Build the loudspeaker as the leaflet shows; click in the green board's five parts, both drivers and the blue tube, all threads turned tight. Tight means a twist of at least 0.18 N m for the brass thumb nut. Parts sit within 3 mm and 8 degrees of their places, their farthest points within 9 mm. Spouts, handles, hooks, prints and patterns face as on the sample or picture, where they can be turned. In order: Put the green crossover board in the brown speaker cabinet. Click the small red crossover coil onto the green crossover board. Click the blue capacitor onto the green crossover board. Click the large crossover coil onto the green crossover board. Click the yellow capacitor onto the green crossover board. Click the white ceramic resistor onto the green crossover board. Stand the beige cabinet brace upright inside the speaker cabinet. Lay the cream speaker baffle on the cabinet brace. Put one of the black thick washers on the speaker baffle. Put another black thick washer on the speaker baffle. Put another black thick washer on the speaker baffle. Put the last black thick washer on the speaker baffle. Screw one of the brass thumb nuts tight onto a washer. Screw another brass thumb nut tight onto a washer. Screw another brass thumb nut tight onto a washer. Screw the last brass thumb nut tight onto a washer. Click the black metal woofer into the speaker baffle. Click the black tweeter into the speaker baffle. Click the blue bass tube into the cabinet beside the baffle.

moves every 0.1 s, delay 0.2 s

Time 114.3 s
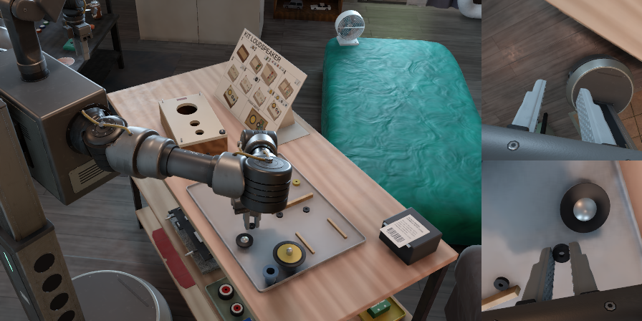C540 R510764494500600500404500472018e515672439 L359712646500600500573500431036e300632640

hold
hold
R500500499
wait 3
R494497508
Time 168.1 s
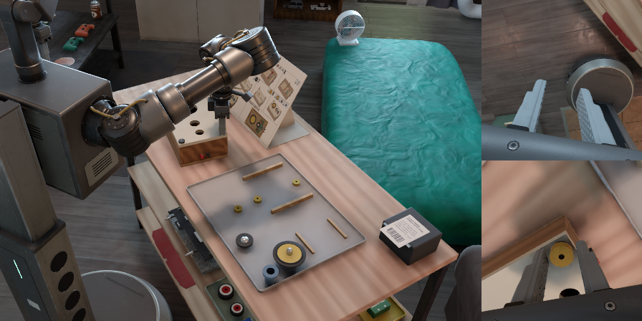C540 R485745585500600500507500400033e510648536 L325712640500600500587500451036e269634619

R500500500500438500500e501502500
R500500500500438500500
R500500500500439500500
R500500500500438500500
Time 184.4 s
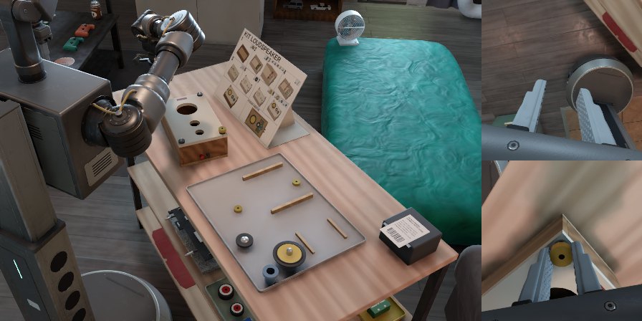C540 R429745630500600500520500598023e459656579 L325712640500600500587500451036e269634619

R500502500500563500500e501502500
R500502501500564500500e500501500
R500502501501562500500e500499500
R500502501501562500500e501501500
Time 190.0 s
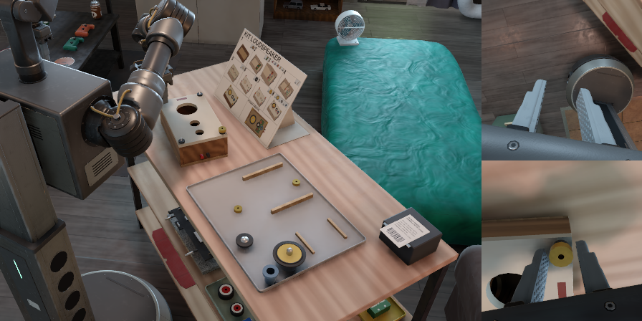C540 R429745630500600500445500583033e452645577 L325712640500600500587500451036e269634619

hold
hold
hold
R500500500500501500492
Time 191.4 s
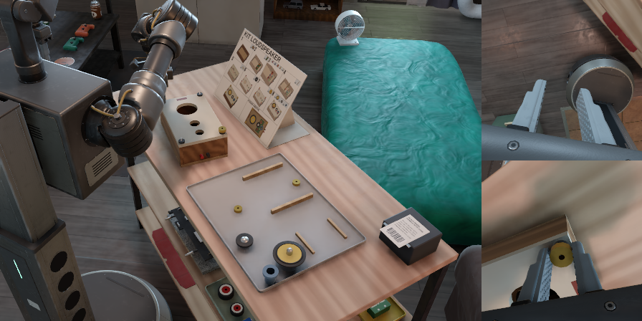C540 R429745630501600500489500599024e455648578 L325712640500600500587500451036e269634619

R500500500500561500500
R500500500500562500500
R500500500500562500500e505511501
R500500500500562500500e502506501
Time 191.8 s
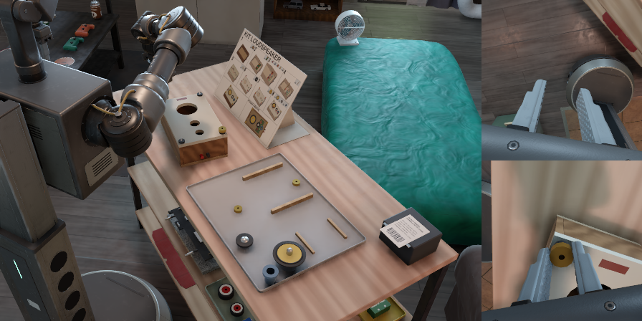C540 R429745630500600500566500575024e458654579 L325712640500600500587500451036e269634619

R500500501500563500500e502501499
R500500501501563500500e500500500
R500500501501563500500e500499500
R500500501500562500500e501499499
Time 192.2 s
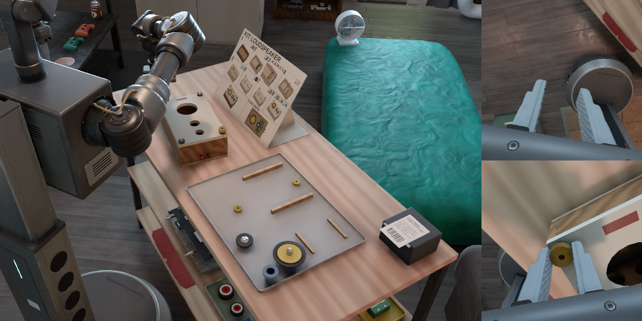C540 R429745630500600500600500502024e459657579 L325712640500600500587500451036e269633619

R500500500500562500500e500499500
R501500500500562500500e500500500
R501500500500562500500e500500500
R501500500500562500500e500500500
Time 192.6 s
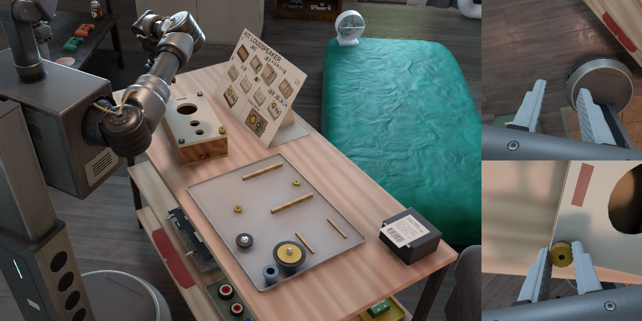C540 R429745630500600500568500427024e459657579 L325712640500600500587500451036e269633619

R501500500500562500500e499501501
R501500500500562500500e500500500
R501500500500563500500e500499500
R501500500500562500500e501501500
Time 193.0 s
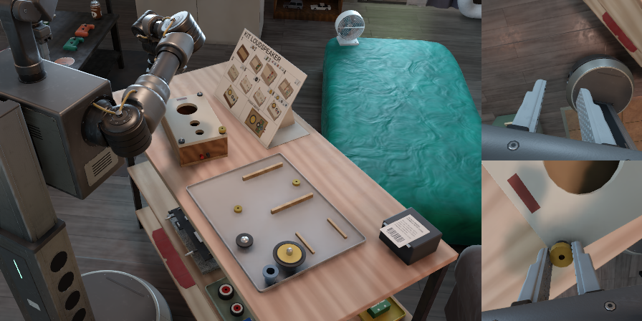C540 R429745630500600500493500400024e459657579 L325712640500600500587500451036e269633619

R501500500500562500500e500500500
R500500500500563500500e499499500
R500500500500563500500e500500500
R500500500500560500500
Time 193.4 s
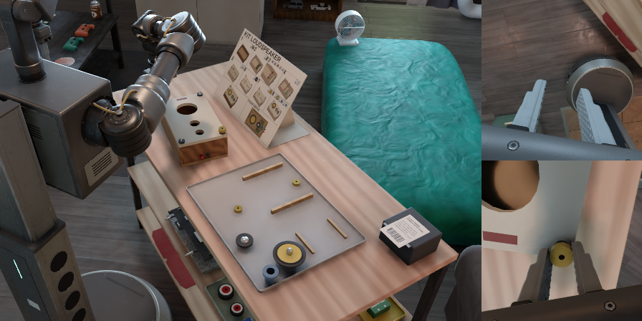C540 R429745630500600500421500438024e459657579 L325712640500600500587500451036e269634619

R500500500500554500500e502507501
R500500500500546500510e501502500
R500500500500529500509
hold
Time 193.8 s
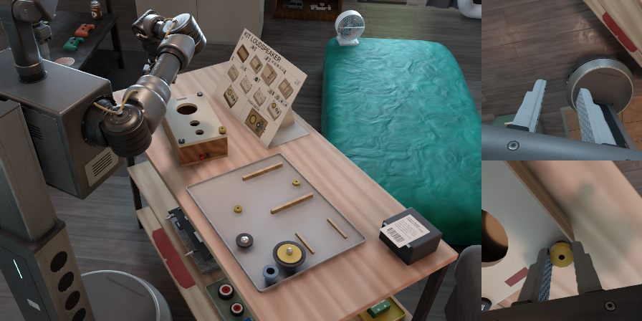C540 R429745630500600500400500506024e460659579 L325712640500600500587500451036e269633619

hold
R501500500500496500500
R500500499500477500500
R500499499500455500500
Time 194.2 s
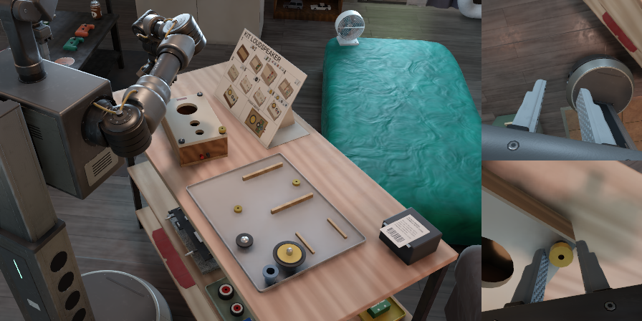C540 R429745630500600500408500539033e460659579 L325712640500600500587500451036e269633619

R500499500500441500500e493483498
R500499500500438500500
R500500500500438500500
R500500500500438500500
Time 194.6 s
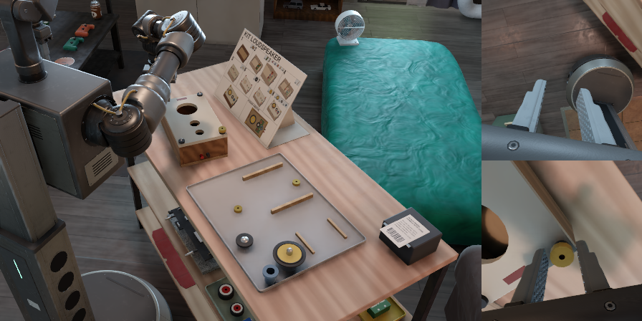C540 R429745630500600500400500491033e459655579 L325712640500600500587500451036e269634619

R500500500500438500500
R500500499500438500500
R500500500501438500500e498495499
R500500500500437500500e500500500
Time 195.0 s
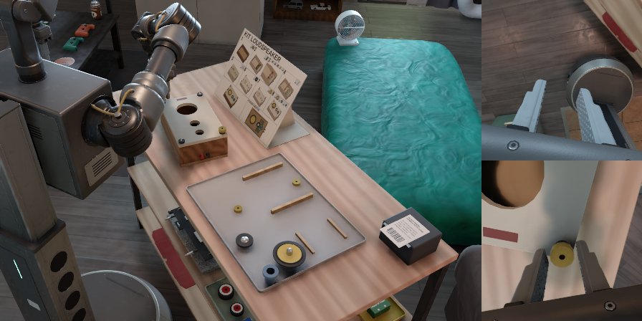C540 R429746630500600500440500420033e456650578 L325712640500600500587500451036e269634619

R501500500500438500500e501501500
R500499500500438500500e500500500
R500500499500438500500e500500500
R500499500500438500500e501501500
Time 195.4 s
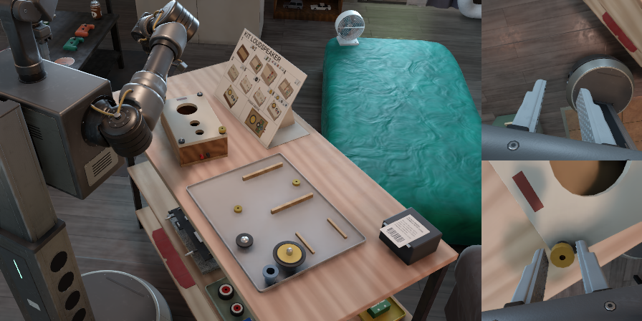C540 R429745630500600500519500402033e455649578 L325712640500600500587500451036e269633619

R500500500500438500500e500500500
R500500500500438500500e499499500
R500500499500438500500e501500500
R500500500500438500500e501501500
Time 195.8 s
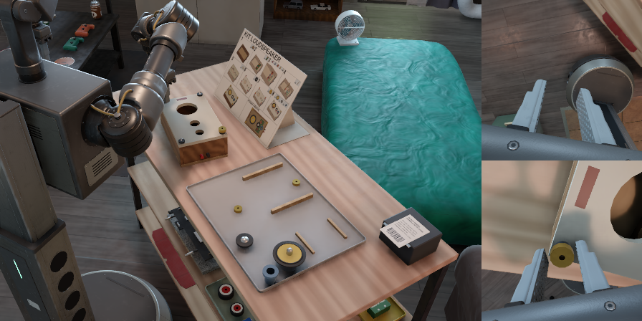C540 R429745630500600500585500448033e455649578 L325712640500600500587500451036e269633619

R500500500500438500500e500500500
R500500500500438500500e500499499
R500499500500438500500e502500499
R500500500500438500500e501501500
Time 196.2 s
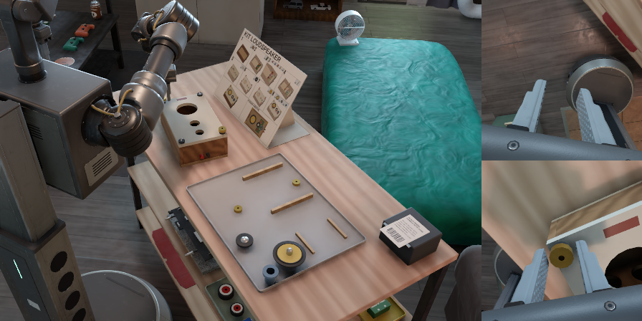C540 R429746630500600500596500529033e455649578 L325712640500600500587500451036e269634619

R500500500500437500500e500499500
R500500499500438500500e499499500
R500499499500438500500e499498500
R500500500500438500500
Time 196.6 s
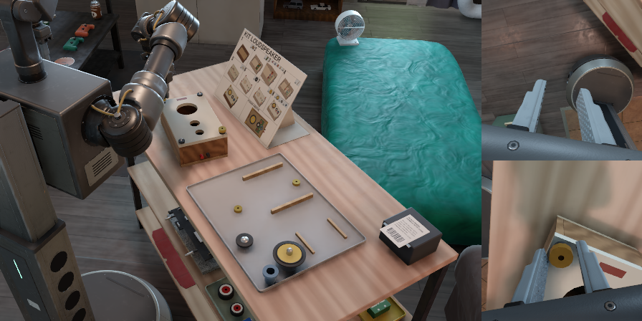C540 R429746630500600500543500590033e455649578 L325712640500600500587500451036e269633619

R501500500500439500500
R500500500500444500500
R500499500500463500500e496495499
R500499500500483500500
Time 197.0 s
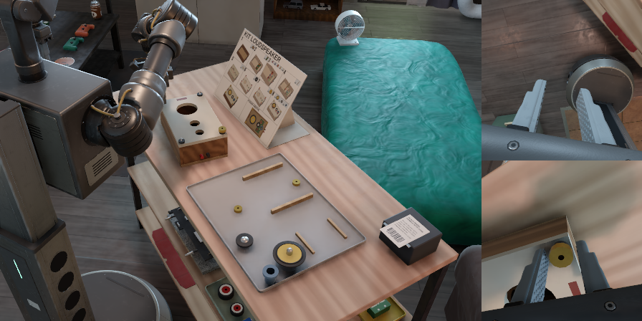C540 R429745630500600500472500596033e453646578 L325712640500600500587500451036e269633619

hold
R501501500500500500492
hold
hold
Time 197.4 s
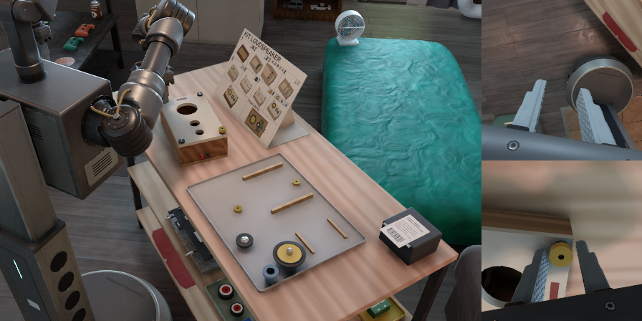C540 R429745630500600500434500575033e452645577 L325712640500600500587500451036e269634619

R500499499500500500492
hold
R500499499500500500492
hold
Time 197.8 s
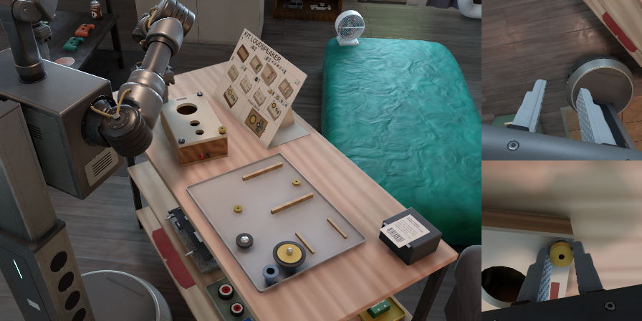C540 R429746630500600500434500575025e452645577 L325712640500600500587500451036e269634619

hold
R499500500500523500500
R499500500500547500500
R499500500500560500500
R499500500500562500500
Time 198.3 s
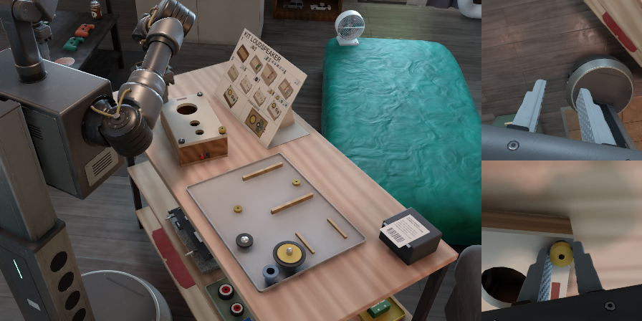C540 R429746630500600500436500576025e453646578 L325712640500600500587500451036e269634619

R499500500500563501500
R499500500500563501500
R499500500500562501500
R499500501500562500500
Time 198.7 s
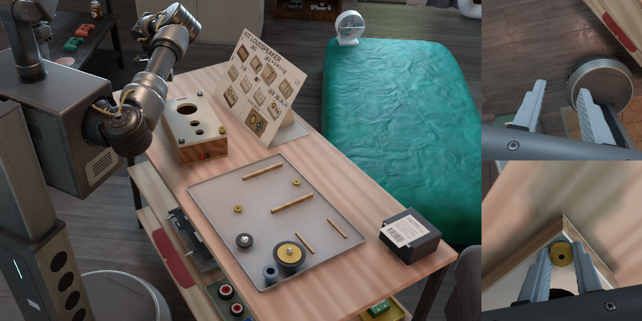C540 R430746630501600500519500598025e457651578 L325712640500600500587500451036e269634619

R500500501500563500500e504510501
R500500501501562500500e504506500
R500500501501562500500e503501499
R500500501501562500500e500499500
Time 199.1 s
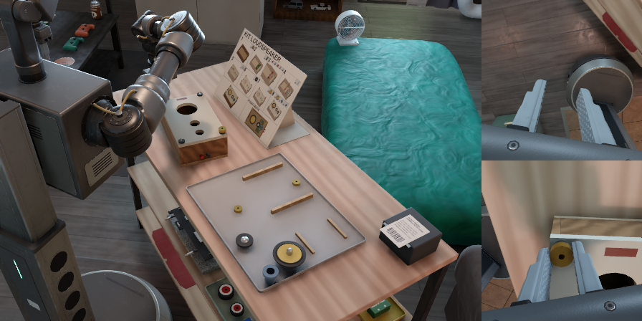C540 R429746629500600500585500552025e459657579 L325712640500600500587500451036e269634619

R500500501501563500500e500500500
R500500501501562500500e500499500
R501500501500562500500
R501500501500562500500e500500500
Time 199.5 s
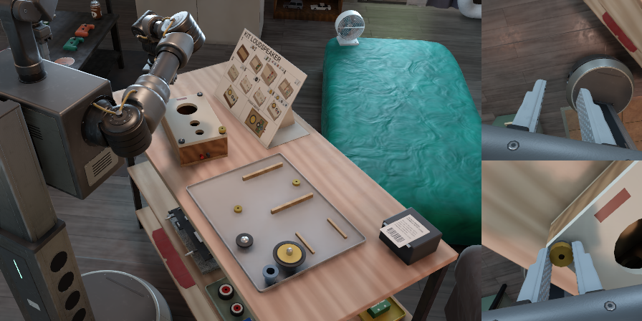C540 R429746629500600500598500482025e459657579 L325712640500600500587500451036e269633619

R501500501500563500500e499498500
R501500501500562500500e500497499
R501500500500562500500e501501500
R501500500500563500500e500500500
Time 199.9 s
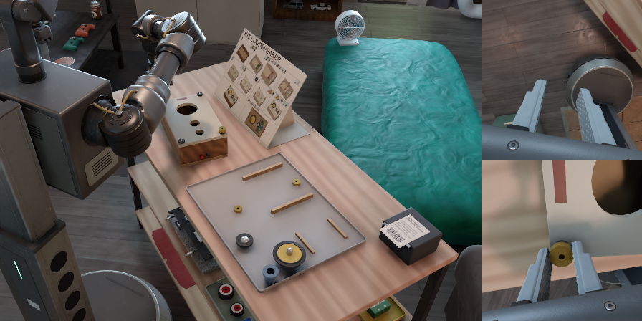C540 R429746630500600500543500410025e459657579 L325712640500600500587500451036e269633619

R501500500500563500500e500500500
R501500500500562500500e500500500
R501500500500562500500e499498500
R501500499500562500500e500499500
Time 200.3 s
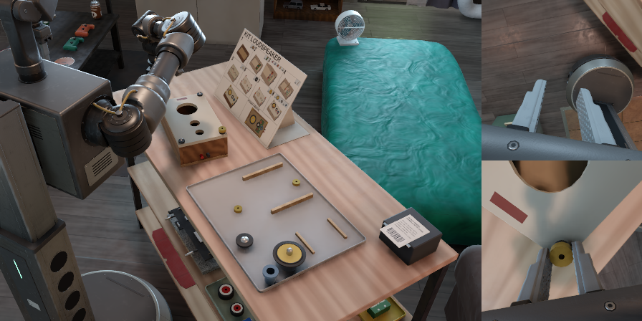C540 R429746630500600500462500407025e459657579 L325712640500600500587500451036e269634619

R501500499500562500500e501501500
R501500499500562500500e501504501
R501500499500561500500e500503501
R500500499500556500510
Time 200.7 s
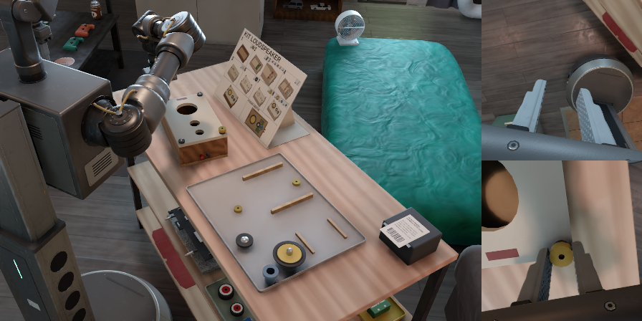C540 R429746630500600500406500465025e459657579 L325712640500600500587500451036e269634619

R500500499500538500509
hold
hold
R500499500500496500500
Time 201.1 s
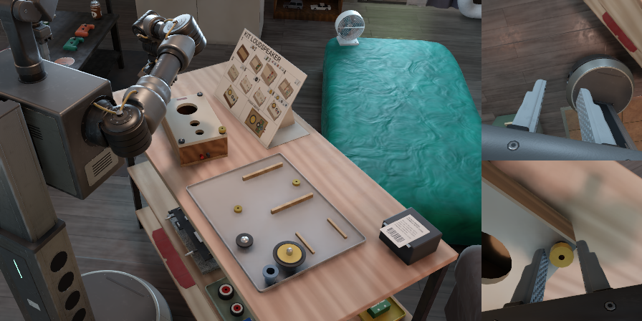C540 R429746630500600500407500536035e460659579 L325712640500600500587500451036e269634619

R500499500500477500500
R500500500500456500500e495487499
R500500500500442500500
R500499500500439500500
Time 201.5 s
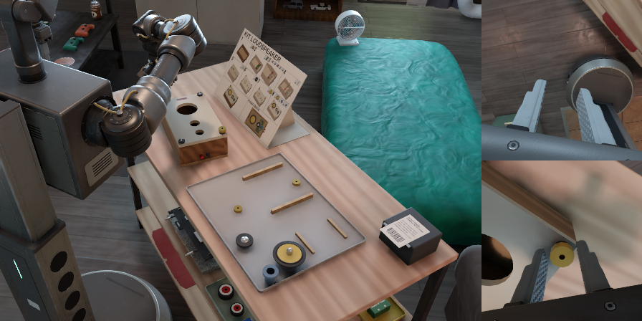C540 R429746630500600500404500529034e460659579 L325712640500600500587500451036e269634619

R500500499500438500500
R500500500500439500500e491484498
R500500500500439500500
R500499500500439500500
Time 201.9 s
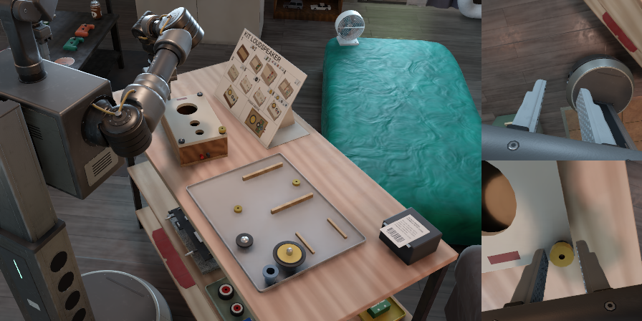C540 R429746630500600500412500452034e458653579 L325712640500600500587500451036e269633619

R500499499500439500500e497494499
R500500499500438500500e499499500
R500500500500439500500e502502500
R500500500500439500500e501501500
